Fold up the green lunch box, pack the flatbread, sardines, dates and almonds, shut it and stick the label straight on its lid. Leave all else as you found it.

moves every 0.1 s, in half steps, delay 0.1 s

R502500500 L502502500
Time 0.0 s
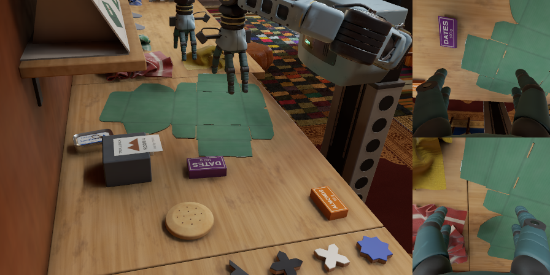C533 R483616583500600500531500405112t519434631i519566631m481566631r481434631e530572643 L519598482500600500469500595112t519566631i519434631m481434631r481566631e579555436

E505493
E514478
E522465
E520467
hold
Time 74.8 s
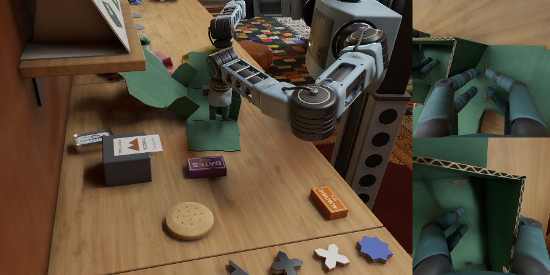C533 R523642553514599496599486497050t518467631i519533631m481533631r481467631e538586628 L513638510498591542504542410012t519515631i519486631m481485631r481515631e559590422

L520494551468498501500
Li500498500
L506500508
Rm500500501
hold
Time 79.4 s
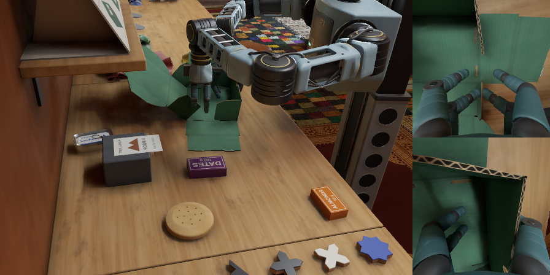C533 R523642553514599495599486498051t519466631i519533631m481534631r481467631e538586628 L500631507500600500504500400040t519528631i519472631m481493626r481507626e540581442

L534528501
Rm500499500 L534536501
Rt499498501 L530540501
L524544501
L516540499e506510492
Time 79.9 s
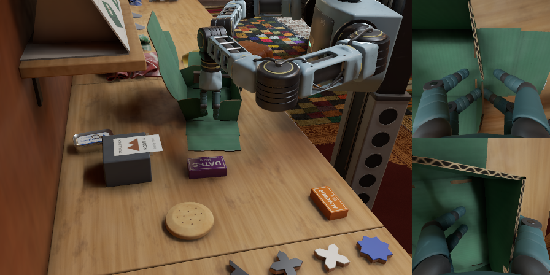C533 R523642553514599495599486498051t518466631i519533631m481534631r481467631e538586628 L507636507499600500504500400040t519528631i519472631m481494625r481508626e542583440

Rm500499499 L510534498e504504494
L506524500e502504498
Rt500498501 L502516500
hold
hold
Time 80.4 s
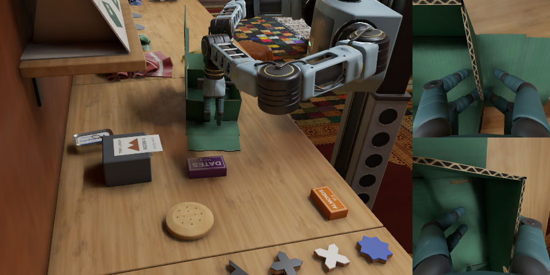C533 R523642553514599495599486498051t518466631i519533631m481533631r481467631e538586628 L510641507500600500504500400040t519528631i519472631m481494625r481508626e543585439

hold
R500512500499500480500 L496504500
R498510500499500468500t500499501 L496502500
R498510500497502470500m500500501
R502512500497502480500 L496502500
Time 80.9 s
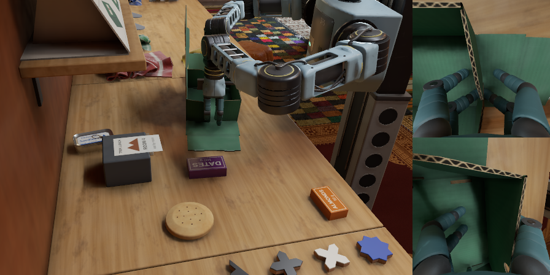C533 R523641553523597496597477498051t519466631i519533631m481533631r481467631e537586627 L509641507500600500504500400040t519528631i519472631m481494625r481508626e543585439

hold
hold
hold
R504512502497500484500 L496502500
R502510502497500478500t499499501
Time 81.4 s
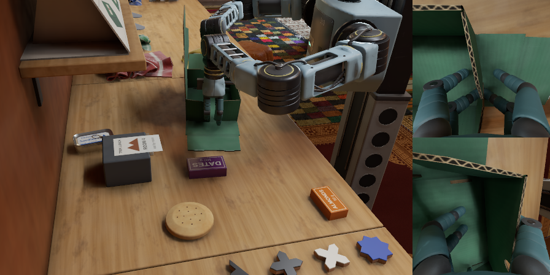C533 R522641553526596496596473498051t519466631i519533631m481534631r481467631e537586626 L509641507500600500504500400040t519528631i519472631m481494625r481508626e543585439

R502512502499502478500m500498500
L498502502
R506514500
hold
L498504500
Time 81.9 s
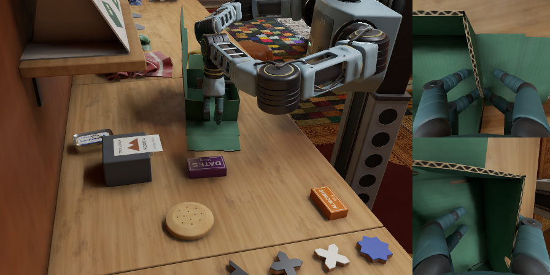C533 R522640553534594497594466497051t518466631i519533631m481534631r481467631e536587624 L509640507500600500504500400040t519528631i519472631m481494625r481508626e543585439

Rt500499501m500498499
Lt500489501i500505502
Lt500485498i500512497
Lt500484497i500512497
Lt500484496i500512497
Lt500486496i500512496
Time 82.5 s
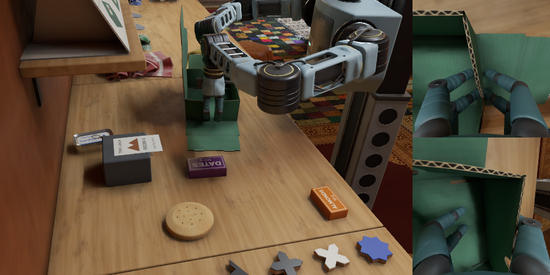C533 R522640553533594497594466497051t518466631i519533631m481533631r481467631e536587624 L509640507500600500504500400015t519513629i519482629m481494625r481508626e543585439

Rm500499500 Lt500486496i500511496
Rt500500501 Lt500490496i500511495
Lt500486494i500511495
Lt500492496
Lt500487493
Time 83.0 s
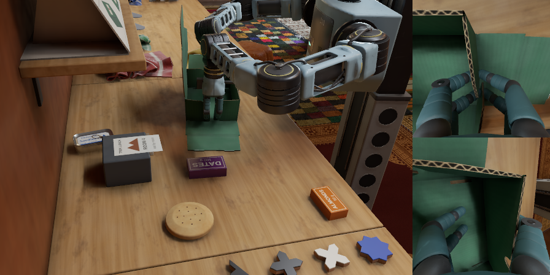C533 R522640553533594497594466497051t519466631i519533631m481533631r481467631e536587624 L509640507500600500504500400000t519501627i519487628m481494625r481508626e543585439

Lt500484490
Lt500483488
Lt500483487i500511496
Lt500483487i500512495m500509496r500490495
Lt500483487i500513495
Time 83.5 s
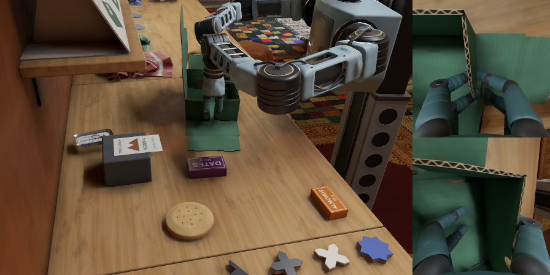C533 R522640553533594497594466497051t519466631i519533631m481534631r481467631e536587624 L509640507500600500504500400000t519497626i519484628m481494625r481508626e543585439

hold
hold
hold
R508504502t500512500i500488500m500500501r500512500
R512494502
R522482503t500512500i500488500r500512500
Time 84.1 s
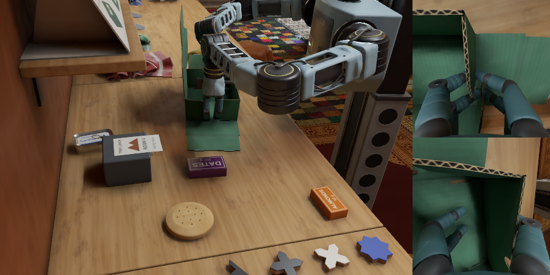C533 R522640553534594497594466497047t519468631i519532631m481534631r481468631e536587624 L509640507500600500504500400000t519496625i519482629m481494625r481508626e543585439

R530466501t500511500i500503500m500500499r500512500
R534436501t500508498i500488497m500485497r500512497
R530408505498502500500t500515494i500475490m500470491r500523490
R521396521498516508500t500502500i500495500m500491500r500502500e517454537
R513402540497534516500i500500502m500492502e534448559
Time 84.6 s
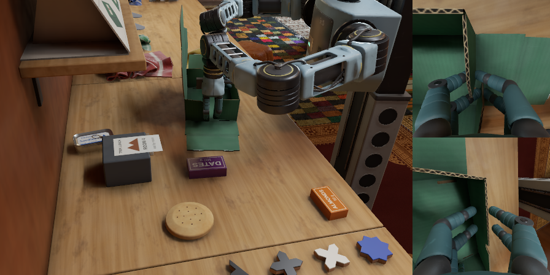C533 R528630553536593495593464497012t519487629i519515629m481522629r481489629e537584627 L509640507500600500504500400000t519495625i519482629m481494626r481508626e543585439

R506424556497550522500t500500501i500501501m500501501r500500501
R500444566493560524500t500505498i500493498m500494498r500507498
R496456570489564522500t500499501i500501501m500499501r500497501
R493464574487566520500t500503499i500495499m500493499r500504499
R487470578483566515500t500496502i500506502m500501502r500493503
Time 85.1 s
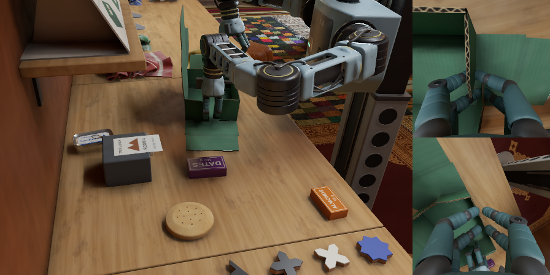C533 R528614564517597482591478465003t519490629i519509629m481513629r481493628e549576643 L509640507500600500504500400000t519495624i519482629m481493626r481508626e543585438

R479478581482566509500
R467490589478566499500i500505502r500494502
R454502598476564487500m500502501
R442512604475564477500
R434520608475560471500
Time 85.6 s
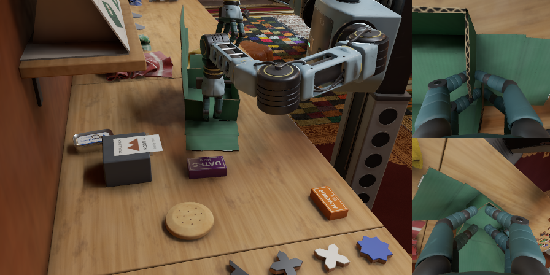C533 R523609580499594466569475431011t519486631i519514631m481514631r481487631e572576657 L509640507500600500504500400000t519495624i519482629m481493626r481508626e543585438

R430526610475558467500
R430528610475556465500
R430534606475552463500
R432540600473544467500
R435558586471530475500e464514489
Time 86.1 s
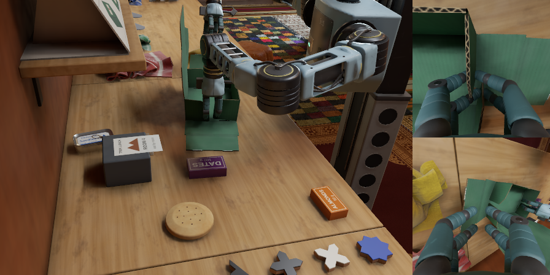C533 R507613605502584446520447418012t519486631i519515631m481514631r481486631e578577659 L509640507500600500504500400000t519495624i519482629m481493626r481508626e543585438

R441574570468516487500e457520484
R454582542472506495500e457526482
R472580513478502499500e467526485
R487568482488500502500
R498554456
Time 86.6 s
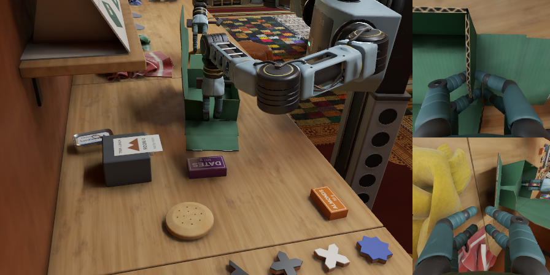C533 R495627619503570428502428430012t519486631i519515631m481514631r481486631e570582656 L509640507500600500504500400000t519495624i519482629m481493626r481508626e543585438

R508534442
R516514437
R524486441
R526460445502500500500
R526448447
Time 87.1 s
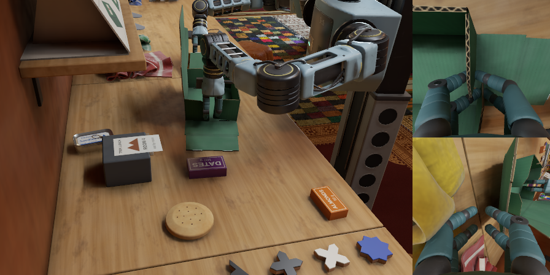C533 R497634608503568427503427432012t519486631i519515631m481514631r481486631e570583656 L509640507500600500504500400000t519495624i519482629m481493626r481508626e543585439

R524446445504500500500
R524452439
R524456433502498500500
R524462431
R522466433502498500500
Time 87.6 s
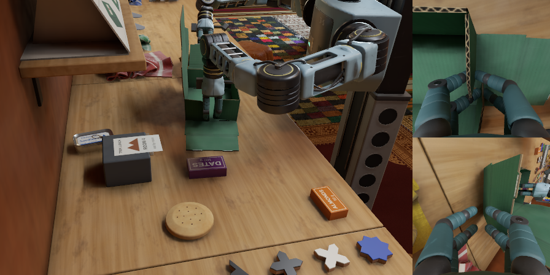C533 R502623596503570429503429430012t519486631i519515631m481514631r481486631e573581658 L509640507500600500504500400000t519495624i519482629m481493626r481508626e543585439

R516476453
R509488474500500500500
hold
hold
Rm500501500
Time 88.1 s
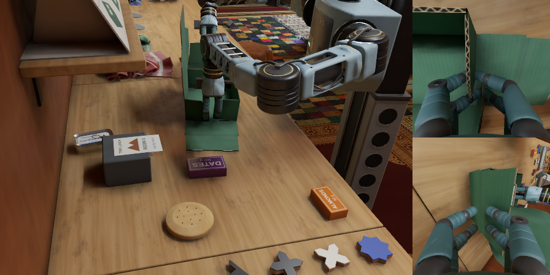C533 R505618587503571430503429429012t519486631i519515631m481514631r481486631e572580657 L509640507500600500504500400000t519495624i519482629m481493626r481508626e543585439

hold
R505506484t500488500i500512500m500514500r500488500
R507514458500502500500t500478500i500521500m500527499r500479500
R510516434m500529499
R509512422m500524498e472502489
R507508424508502500500t500496500m500516498
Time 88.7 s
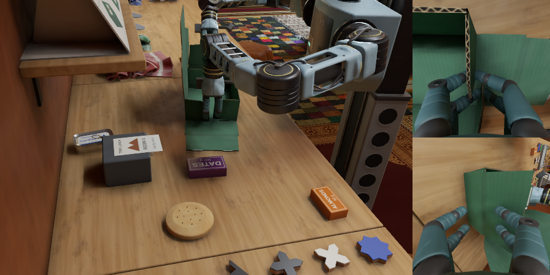C533 R506620579503571429502429429049t519466631i519532631m481537631r481468631e571581657 L509640507500600500504500400000t519495624i519482629m481493626r481508626e543585439

R504508432522502501500
R504510442538500501500m500506499
R504514454552500502500m500503500
R501520466562500502500m500497501
R501528476566500504500i500503500m500490502
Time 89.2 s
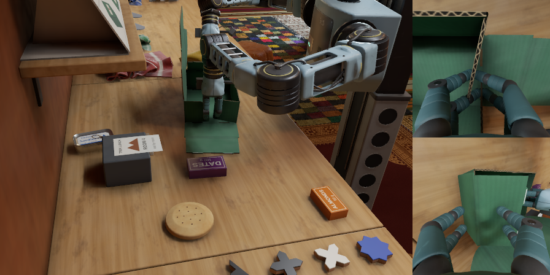C533 R506622567502585447502447415053t519464631i519533631m481547629r481465631e560580651 L509640507500600500504500400000t518495624i519482629m481494626r481508626e543585439

R501540484560500504500m500489502
R500554494550500504500i500503500
R500558502542502513500e465492467
R498548510535504529500i500502501
R495532516530506547500i500501501m500498500
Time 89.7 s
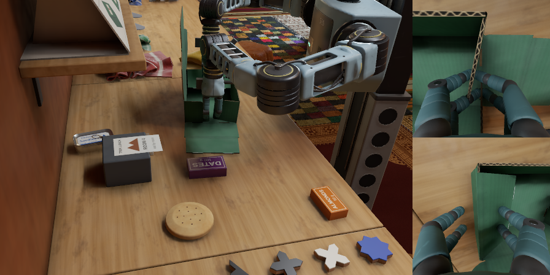C533 R506631565500598481503481402056t519464631i519536631m481537631r481465631e547578641 L509640507500600500504500400000t518495624i519482629m481494626r481508626e543585439

R493522518526506555500
R493514516520504549500i500498501m500498500
R496508508511502530500i500496500
R498504504505500514500i500495500
Ri500494500
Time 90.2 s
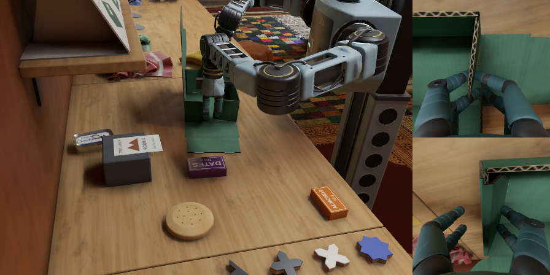C533 R504635569467594498503499400059t519464631i519540631m481536631r481465631e547577641 L509640507500600500504500400000t518495624i519481629m481494626r481508626e543585439

Ri500494500m500500499
Ri500493500m500501500
hold
Ri500493499
hold
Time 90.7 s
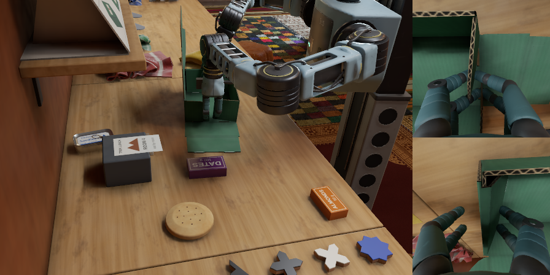C533 R504635569466594499503500400057t519464631i519537632m481536631r481465631e547577641 L509640507500600500504500400000t518495624i519481629m481494626r481508626e543585439

Ri500494499m500499500
R502504500500500504500t500505500i500499500m500495500r500505500
R498506498499498516500i500501500
R494510496499498528500t500505500m500495500r500505500
R492512496499496536500t500505500m500495500r500505500
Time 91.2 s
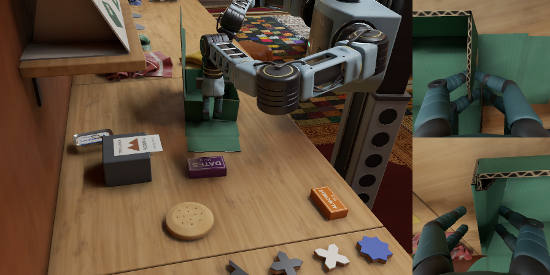C533 R503635569461592499503500400053t519468631i519537631m481533631r481468631e548577642 L509640507500600500504500400000t518495624i519481629m481494626r481508626e543585439

R492512494499496538500t500505500m500495500r500505500
R492514494499496538500t500505500i500499500m500495500r500505500
R492512494499496536500t500506500i500499500m500501500r500505500
R496508498499498524500t500506500m500501500r500505500
R498502502t500506500i500499500m500502500r500505500
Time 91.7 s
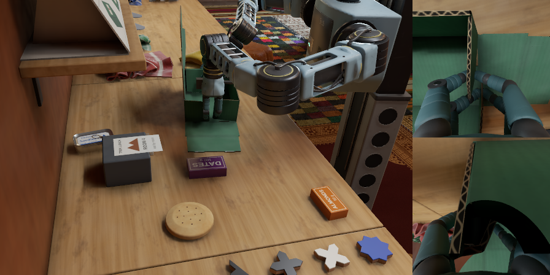C533 R501637567440580497506500400047t519475631i519538631m481528631r481474631e549581643 L509640507500600500504500400000t518495624i519481629m481494626r481508626e543585439

Rt500506500i500499500r500505500
Rt500506500i500499500r500505500
Rt500506500i500499500r500505500
Rt500506500i500499500r500505500
Rt500506500i500499500r500505500
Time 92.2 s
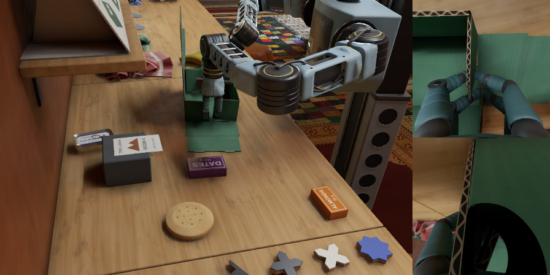C533 R501637567436577496506500400039t519485631i519540631m481530631r481482631e550582643 L509640507500600500504500400000t518495624i519481629m481494626r481508626e543585439

Rt500506500r500505500
Rt500501499i500499500r500505500
Rr500505500
Rr500505500
Rt500503499i500496500m500497499r500503499
Rt500513495i500479498m500481495r500517492
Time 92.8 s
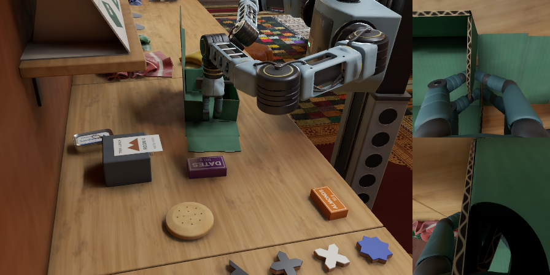C533 R501637568436577496506500400038t519487631i519541631m481530631r481488632e550582643 L509640507500600500504500400000t518495624i519481629m481494626r481508626e543585439

Rt500522489i500463491m500467487r500530481
Rt500525486i500458487m500462483r500535476
Rt500520488i500468489m500466484r500531478
Ri500472490m500468485
Rt500514491i500483494r500525481
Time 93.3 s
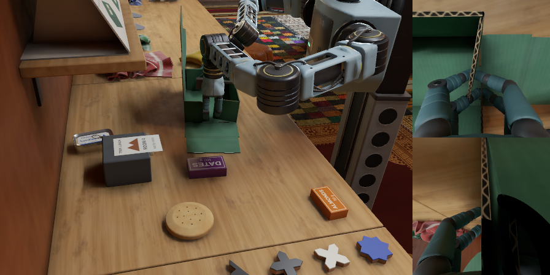C533 R500637568436577496506500400005t519498627i519520628m481518628r481498627e550582643 L509640507500600500504500400000t518495624i519481629m481494626r481508626e543585439

Ri500486495r500524482
Rt500512493m500474487r500523483
R502504498t500508496i500494498m500481492r500516489
R502510500t500504498i500501500m500487495r500511493
R502516500t500502499i500505501m500491497r500508495
R502516500t500500501i500507501m500494498r500505497
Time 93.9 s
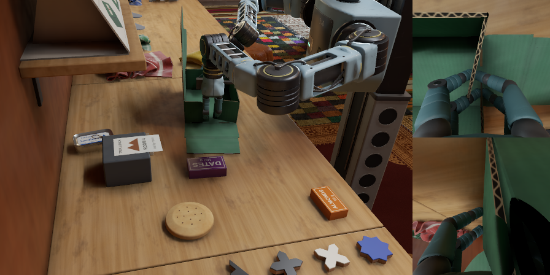C533 R500638568436577496506500400005t519498627i519519628m481518628r481498627e550582643 L509640507500600500504500400000t518495624i519481629m481494626r481508626e543585438

R502516500t500499501i500507501m500495499r500503498
Rt500498501i500503501m500497500r500502499
Ri500502501m500498500r500501500
R502508500500500500500m500499500r500501500
Rt500504499i500498500m500495499r500506499
